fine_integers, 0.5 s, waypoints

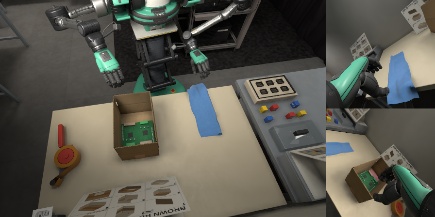R 499 -323 1095, 9 2 -100, 96 26 10, 45, tips 15 17 125, 21 77 125, 4 77 126, -12 77 121, -28 79 110. L 463 114 918, 47 5 -88, -88 -9 -47, 61, tips 15 -9 124, 21 -85 125, 4 -85 125, -12 -85 121, -27 -88 109. Base. Camera 1051 -308 1711, -48 17 -86, 33 94 0
49949,-32326,109470,18739,24397,1112,4467,1467,1703,12456,2116,7663,12521,394,7677,12566,-1229,7705,12121,-2762,7922,10959,46297,11366,91787,-20400,18351,-4586,6118,1514,-865,12439,2113,-8471,12526,384,-8496,12516,-1233,-8535,12141,-2726,-8839,10943,0,0,0

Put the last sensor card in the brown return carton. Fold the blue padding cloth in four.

49920,-32282,109482,18739,24392,1106,4451,1478,1680,12457,2113,7673,12520,400,7598,12559,-1227,7721,12123,-2771,7859,10956,42973,11786,88285,-16089,17738,-8709,6476,1511,-671,12439,2115,-8705,12527,384,-8652,12516,-1236,-8756,12140,-2721,-8958,10940,-16,29,-3
